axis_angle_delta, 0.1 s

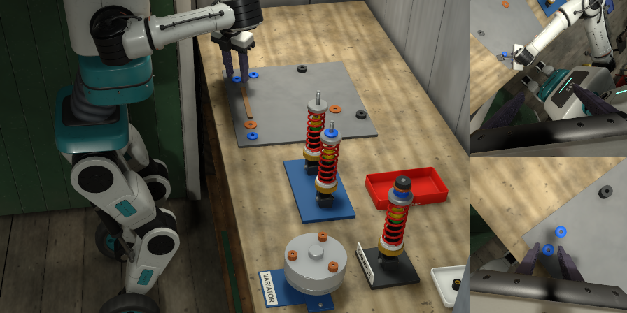R 399 70 30, 13 11 -99, 66 -75 0, 47. L 276 92 466, -28 -31 -91, -51 -76 42, 128. Base. Camera 76 -1685 1124, 14 77 -62, 98 -18 -1

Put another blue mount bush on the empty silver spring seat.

right position: 0.0 0.0 -0.4; rotation: 0.36 -0.93 -0.02 0.1
